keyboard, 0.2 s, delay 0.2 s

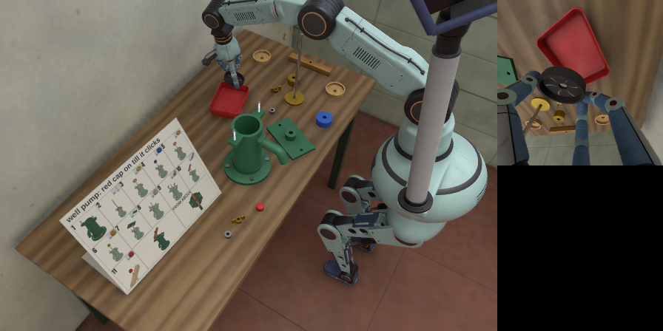R -61 1046 1196, 16 99 7, -22 -3 97, 45, tips 0 -72 145, 5 8 146, -6 8 146. Base. Camera 1897, 0 80 60, 100 0 0

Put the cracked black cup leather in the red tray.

> f10 e2 j1 x15 middle 2 3 0
